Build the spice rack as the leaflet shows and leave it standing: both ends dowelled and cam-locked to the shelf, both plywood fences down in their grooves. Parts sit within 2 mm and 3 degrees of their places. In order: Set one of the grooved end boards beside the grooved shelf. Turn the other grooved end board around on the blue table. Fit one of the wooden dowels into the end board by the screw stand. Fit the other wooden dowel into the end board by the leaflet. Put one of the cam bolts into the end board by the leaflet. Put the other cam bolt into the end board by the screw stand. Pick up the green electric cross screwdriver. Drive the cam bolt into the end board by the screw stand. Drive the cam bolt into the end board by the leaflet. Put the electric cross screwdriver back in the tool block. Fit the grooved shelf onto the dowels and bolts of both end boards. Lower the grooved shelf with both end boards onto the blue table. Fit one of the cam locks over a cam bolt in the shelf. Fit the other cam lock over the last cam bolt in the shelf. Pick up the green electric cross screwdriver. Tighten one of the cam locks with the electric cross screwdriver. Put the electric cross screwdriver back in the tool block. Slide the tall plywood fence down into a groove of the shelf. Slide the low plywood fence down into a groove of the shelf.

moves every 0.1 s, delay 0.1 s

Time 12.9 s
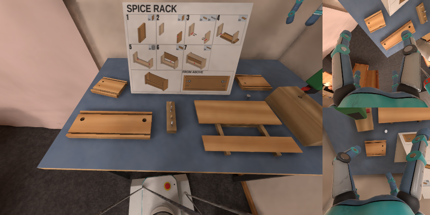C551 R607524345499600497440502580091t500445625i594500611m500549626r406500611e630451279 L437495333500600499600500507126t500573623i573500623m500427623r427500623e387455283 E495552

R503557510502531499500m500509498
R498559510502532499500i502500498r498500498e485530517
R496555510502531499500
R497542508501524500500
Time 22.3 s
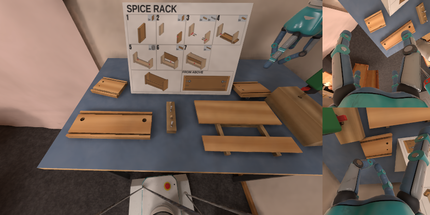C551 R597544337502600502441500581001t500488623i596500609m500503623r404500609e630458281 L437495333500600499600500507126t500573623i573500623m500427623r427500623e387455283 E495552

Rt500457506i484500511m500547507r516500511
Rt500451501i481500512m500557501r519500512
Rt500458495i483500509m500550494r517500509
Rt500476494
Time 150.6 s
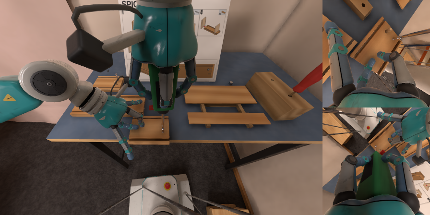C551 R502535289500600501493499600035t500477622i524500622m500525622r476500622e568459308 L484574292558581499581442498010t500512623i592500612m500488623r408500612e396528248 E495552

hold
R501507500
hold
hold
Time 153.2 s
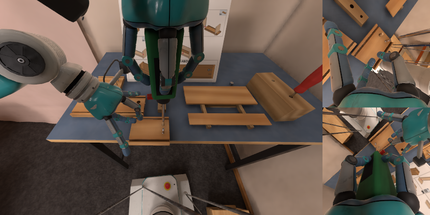C551 R502526289500600502493498600035t500476622i524500622m500525622r476500622e569453307 L484564292558582499582442498010t500512623i592500612m500488624r408500612e394526251 E495552

B541502552
R498499503 L498500502 B546502558
Li503500497 B543503553
B533504534
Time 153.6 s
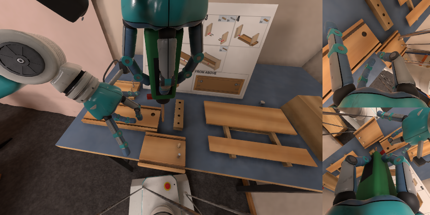C551 R501526289500600501493499600035t500476622i524500622m500525622r476500622e571453303 L484564292558582499582442498010t500512623i592500612m500488624r408500612e395525251 E495552

B518506508
R501497496 L501498497i506500495
hold
hold
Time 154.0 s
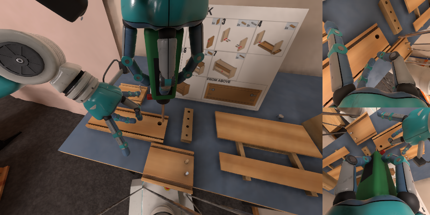C551 R502526289500600501493499600035t500476622i524500622m500525622r476500622e568453308 L484564291558582499581442498010t500512623i593500611m500488624r408500612e394525250 E495552

Li502500498
hold
hold
Lr498500498
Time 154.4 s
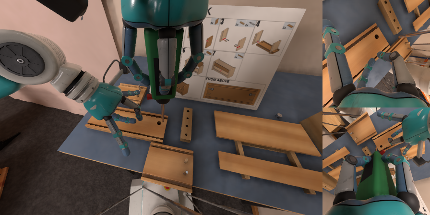C551 R501526289500600501493499600035t500476622i524500622m500525622r476500622e568453307 L484564291558582499582442498010t500512623i595500610m500488624r408500612e394525250 E495552

Li502500498
Lr496500496
R500498500 L500499500 B500500500
R496497507500507500500 L494499509500501500500
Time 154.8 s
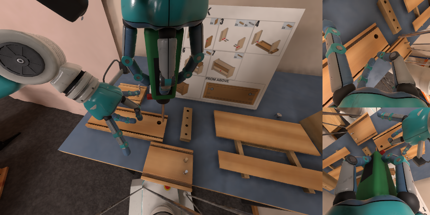C551 R502526289500600501493499600035t500476622i524500622m500525622r476500622e568453308 L484564292558582499582442498010t500512623i594500610m500488624r408500613e394525251 E495552

R490497518500516500500 L486499523500503500500
R484498531500524500500 L479500537500505500500
R480498539500529500500 L474501545500505500500
R480497540500531500500 L472501547500506500500
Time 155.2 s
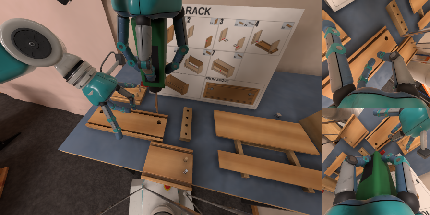C551 R496526299501600501520499598035t500476622i524500622m500525622r476500622e567454308 L477565304558582496581442494010t500512623i594500610m500488624r408500612e393522255 E495552

R480497538500532501500 L473500547500506500500
R480498538500532501500 L474500547500506501500
R481498540500532500500 L474501548500506501500
R481497540500531500500 L478501541500505500500
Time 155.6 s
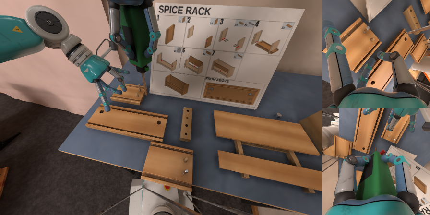C551 R488526317500600500564500577035t500476622i524500622m500525622r476500622e559457307 L465566325557582490581443486010t500512623i594500610m500488624r408500612e396514267 E495552

R481497539501531500500e470504494 L483501530501504500500
R484497531501526500500e472503492 L490500516e513494511
R489497521501518500500 L496499505e505500503
R494497512501511500500 L499499499500500501500
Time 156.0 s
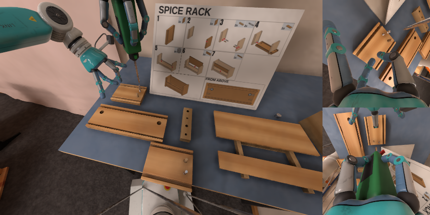C551 R480526333500600499590500543035t500476622i524500622m500525622r476500622e547460305 L459567337556582487580442482010t500512623i594500610m500488624r408500612e404509277 E495552

R497497506501505500500
R498497502
hold
hold
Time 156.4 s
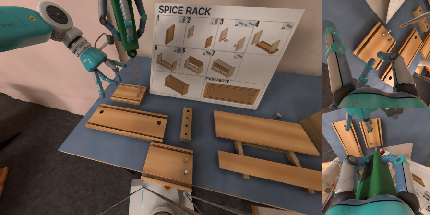C551 R479526335500600500593500537035t500476622i524500622m500525622r476500622e543461303 L459567337556582487580443482010t500512623i594500610m500488624r408500612e405509277 E495552

hold
hold
R501503499 L501503498
R501508500 L502508497
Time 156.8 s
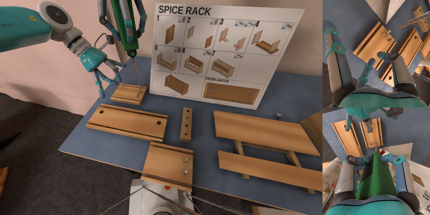C551 R479526336500600500593500537035t500476622i524500622m500525622r476500622e543461303 L459567337556582487580443482010t500512623i594500610m500488624r408500612e404509277 E495552

R501510500 L502512497500501500500
R501509499 L502513498
R500506499 L502511498
R500503499 L501508497
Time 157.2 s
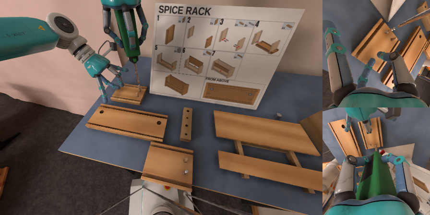C551 R479531336500600500593500537035t500476622i524500622m500525622r476500622e543464303 L460573336556582487580443482010t500512623i594500610m500488624r408500612e407510277 E495552

R500501499 L500505498
R501500499 L500504499
L500503499
L500502499
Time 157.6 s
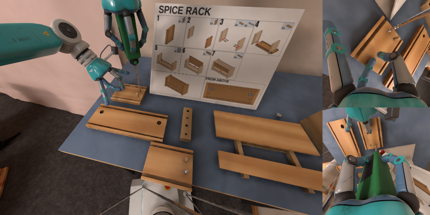C551 R479532336500600500593500537035t500476622i524500622m500525622r476500622e542465303 L460575336556582487580443482007t500512623i594500610m500491622r408500612e408511277 E495552

L501501499m500496501
Lm500494502
hold
Lm500493503
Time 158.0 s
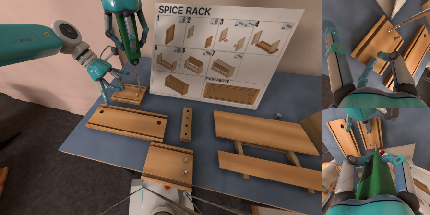C551 R479532336500600500593500537035t500476622i524500622m500525622r476500622e543465303 L460576336556582487580443482006t500512623i594500610m500492621r408500612e409511277 E495552

Lm500492503
R500498499 Lm500491504
hold
R500499499 Lm500490504r498500498
Lm500490504
R499499500 Lm500489504r496500496
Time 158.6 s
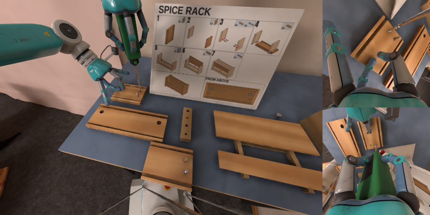C551 R479533336500600500593500537035t500476622i524500622m500525622r476500622e543465303 L460576336556582487580443482007t500512623i594500610m500491622r408500612e409511277 E495552

Lm500489505
R499499499 Lm500488505
hold
Lm500487505
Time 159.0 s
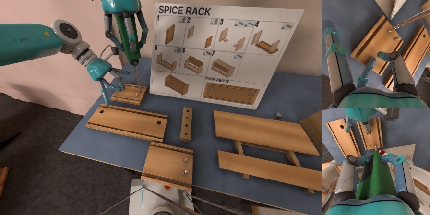C551 R479533336500600500593500537035t500476622i524500622m500525622r476500622e542465303 L460576336556582487580443482007t500512623i595500610m500491622r408500612e409511277 E495552

R500498500
Lm500486505
hold
Lm500485506r498500498
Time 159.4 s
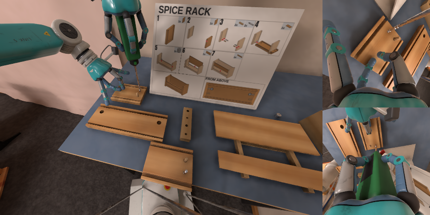C551 R479533336500600500593500537035t500476622i524500622m500525622r476500622e542465303 L460575336556582487580443482008t500512623i595500610m500491622r408500612e409511277 E495552

R500500499
R500501499 Lm500485506r496500496
R500502499 Lm500485506
L499502499500500500500m500485505
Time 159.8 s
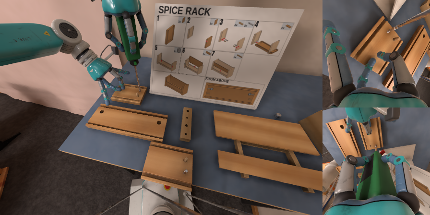C551 R479533336500600500593500537035t500476622i524500622m500525622r476500622e542466303 L460575336556582487580443481009t500512623i595500610m500490623r408500613e409511277 E495552

Lm500484505
L499503499
hold
R500502500
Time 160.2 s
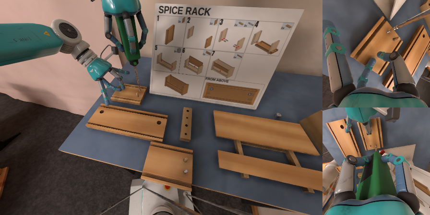C551 R479533336500600500593500537035t500476622i524500622m500525622r476500622e542466303 L460575336556582487580443481009t500512623i595500610m500490623r408500612e409511277 E495552

R500502500500501500500 Lm500483506
Lr498500498
hold
Lm500482506
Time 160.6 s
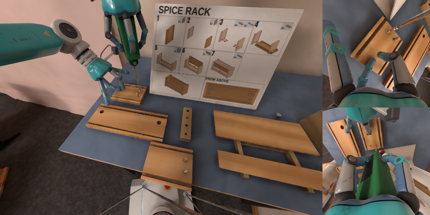C551 R479533336500600500593500537035t500476622i524500622m500525622r476500622e542466303 L460575336556582487580443481009t500512623i595500610m500490623r408500612e409511277 E495552

Lr498500498
hold
Lm500482506
hold
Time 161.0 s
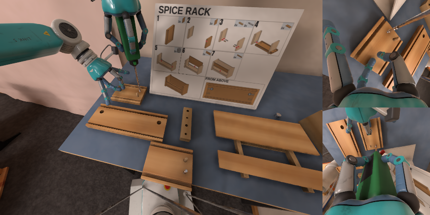C551 R479533336500600500593500537035t500476622i524500622m500525622r476500622e542466303 L460575336556582487580443481009t500512623i595500610m500489623r410500614e408511277 E495552

R500504500 Lm500481506
R500506500
R501508499 L499503499
hold
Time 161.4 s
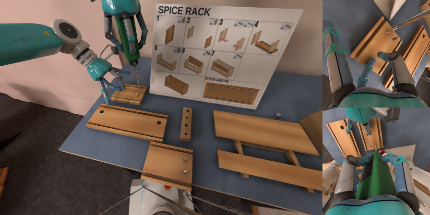C551 R479533336500600500593500537035t500477622i524500622m500525622r476500622e541466303 L460575336556582487580443481009t500512623i595500610m500489623r410500614e408511277 E495552

R501509500
R500509500
hold
Lm500481505
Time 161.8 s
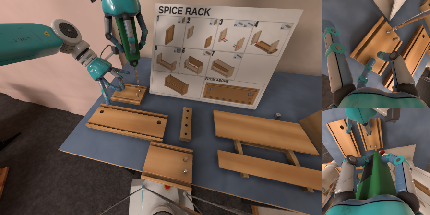C551 R479534336500600500593500537035t500477622i524500622m500525622r476500622e541466303 L460575336556582487580443481010t500512623i595500610m500489623r410500614e408511277 E495552

R501509500
R501509500
hold
R500509500
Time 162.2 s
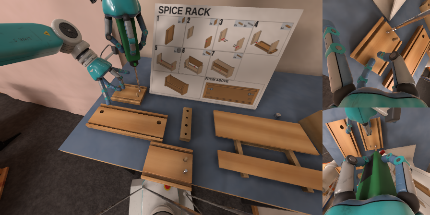C551 R479534336500600500593500537035t500476622i524500622m500525622r476500622e541466303 L460575336556582487580443481010t500512623i595500610m500488623r410500614e408511277 E495552

hold
R501509500
R501509500 Lm500482506
hold
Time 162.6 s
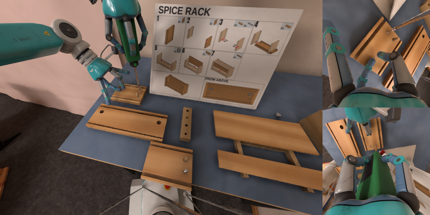C551 R479534336500600500593500537035t500477622i524500622m500525622r476500622e541467303 L460575336556582487580443481010t500512623i595500610m500488623r410500614e408511277 E495552

R501509500
hold
R500509500
R500509500
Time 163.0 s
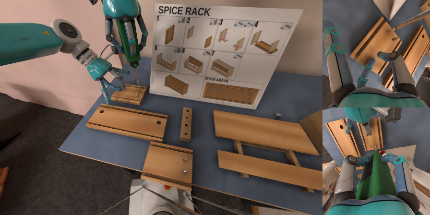C551 R479535336500600500593500537035t500477622i524500622m500525622r476500622e541467303 L460575336556582487580443481010t500512623i595500610m500488623r410500614e408511277 E495552

hold
R501509500
hold
R501510500
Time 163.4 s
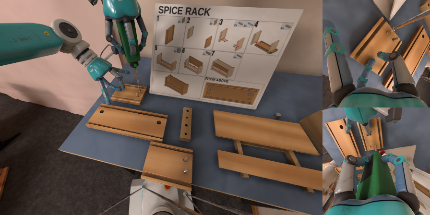C551 R479535336500600500593500538035t500477622i524500622m500525622r476500622e541467303 L460575336556582487580443481010t500512623i595500610m500488623r410500614e408511277 E495552

hold
hold
hold
Lm500483506
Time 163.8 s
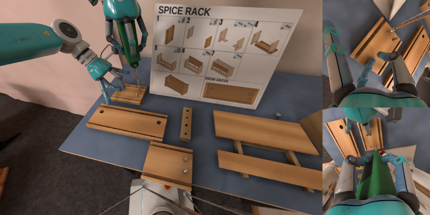C551 R479535336500600500593500538035t500477622i524500622m500525622r476500622e541467303 L460575336556582487580443481010t500512623i595500610m500488623r410500614e408511277 E495552

hold
hold
hold
hold
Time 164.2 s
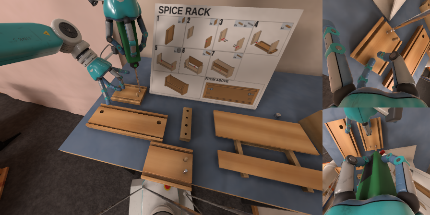C551 R479535336500600500593500538035t500476622i524500622m500525622r476500622e541467303 L460575336556582487580443481010t500512623i595500610m500488624r410500614e408511277 E495552

Lm500482505
hold
R501509500
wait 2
R501510500
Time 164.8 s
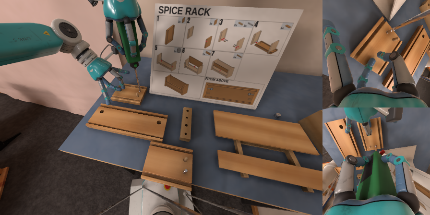C551 R479535336500600500593500538035t500477622i524500622m500525622r476500622e541467303 L460575336556582487580443481010t500512623i595500610m500488624r410500614e408511277 E495552

hold
Lm500482504
hold
hold
Lm500483505
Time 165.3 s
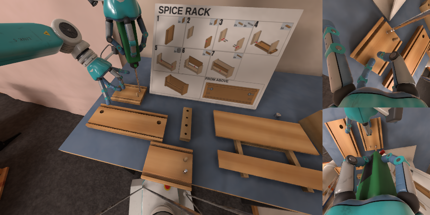C551 R479535336500600500592500538035t500477622i524500622m500525622r476500622e541467303 L460575336556582487580443481010t500512623i595500610m500488623r410500614e408511277 E495552

L499500501500500500500
hold
hold
Lm500486505
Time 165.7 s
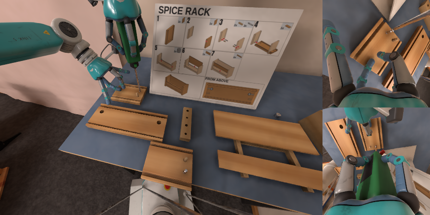C551 R479535336500600500592500538035t500477622i524500622m500525622r476500622e541467303 L461574336556582487580442481013t500512623i595500609m500486624r410500614e408511277 E495552

Lt500503500m500484504
R500507500 Lt500511500m500475502
R500503499500501500500 L499502500t500519500m500464499
R501490499 L498499500t500525500m500452496
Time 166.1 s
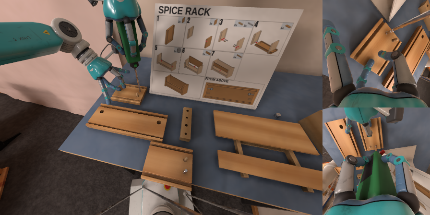C551 R479535336500600500592500538035t500477622i524500622m500525622r476500622e541467303 L461574336556582487579442481021t500518623i595500609m500483623r410500614e408511277 E495552

R504474498 L496497498t500527500m500443492
R519471493500497501500 L497489494501503502500t500528500m500438489
R538481487500492500500 L498480490502508503500t500526500m500438485
R552491483500490500500e560485512 L505478486505515503500m500473495e492496500
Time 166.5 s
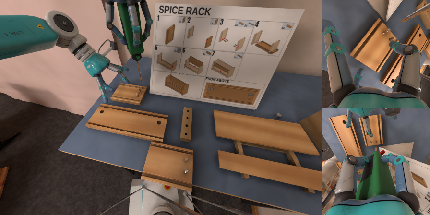C551 R485527334499600500591500542035t500476622i524500622m500525622r476500622e548462305 L460570335554583486580444477105t500550623i595500609m500432618r410500614e406510277 E495552

R559494481500489500500e564486507 L509485481509523505500m500507506e493495500
R560495479500488500500e563491501 L510494476510527507500m500517508
R560496478499488500500e562490495 L509496475511529507500m500518508
R560496479499488500500 L510496476511529507500m500511504
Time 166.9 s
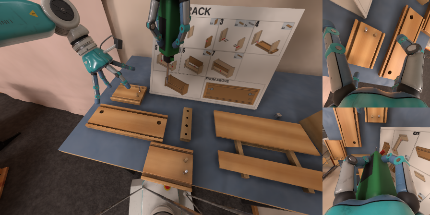C551 R509525325499600501583500556035t500476622i524500622m500525622r476500622e575456308 L463565326541589481570456444122t500563623i595500609m500428621r410500614e402508276 E495552

R560495480500488499500 L510496476510528507500
R560495480500488499500 L510496475510528507500
R560496479499488500500 L509497475510528507500
R559496479499488500500 L509497476510528507500
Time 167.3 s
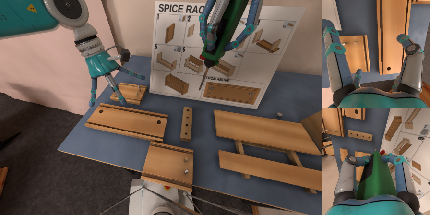C551 R536523317499600501571500570035t500476622i524500622m500525622r476500622e601452301 L467564316523596482542473413114t500563623i595500609m500436623r410500614e401506277 E495552

R560496480500488500500e551489464 L510497475510528507500
R560495480500488500500 L510497474511528507500
R559495479500488499500 L510496475511529507500
R558496479500488499500 L508497478509525506500e505499503
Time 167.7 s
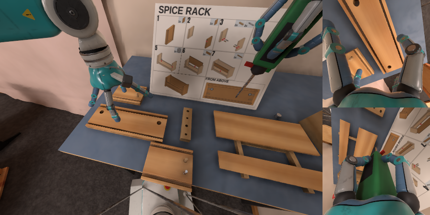C551 R562523308499600501557500582035t500476622i524500622m500525622r476500622e625449285 L471564305507599492502492400114t500563623i595500609m500436623r410500614e401504279 E495552

R559496480500488500500 L506498484506518505500
R559496480499489500500 L504499489504511503500
R559495480500489500500
R558495480500488499500
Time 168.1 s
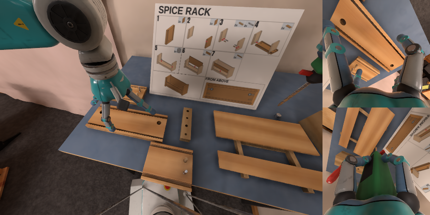C551 R588523299499600500542500591035t500476622i524500622m500525622r476500622e640445260 L473563299500600500478500402114t500563623i595500609m500436623r410500614e403503280 E495552

R557496480500488499500
R559496480500488500500
R559495481500488500500
R551495483500490500500e497494463
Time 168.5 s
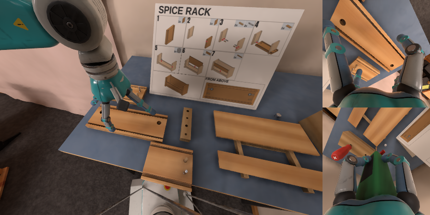C551 R614522290499600500525500597035t500476622i524500622m500525622r476500622e645439234 L473563299500600500478500402114t500563623i595500609m500436623r410500614e403503280 E495552

R536496487500492500500e498498473
R521497493500495499500
R511498497
hold
